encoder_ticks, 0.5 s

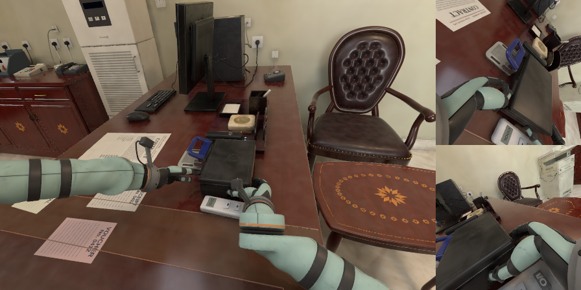R joints 72 15 -49 88 18 -86 169, 678 84 27, 59 69 -42, 70 -69 -15, 70, tips 12 -2 104, 18 80 105, 3 80 105. L joints 107 80 -106 100 125 -10 94, 662 198 60, 24 -94 -24, -68 -34 65, 0, tips 28 -66 80, 24 -92 102, 4 -34 54. Torso joints 96. Camera 272 24 436, 80 23 -55, 23 -97 -8
2866,2223,1494,3046,2252,1071,3966,70,12,-2,104,18,80,105,3,80,105,3270,2962,844,3185,3469,1933,3123,0,28,-66,80,24,-92,102,4,-34,54,96

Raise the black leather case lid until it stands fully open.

2867,2222,1494,3044,2252,1072,3966,54,12,3,105,18,77,105,3,78,105,3319,2944,790,3189,3444,1953,3161,0,28,-66,80,24,-92,102,4,-34,54,96
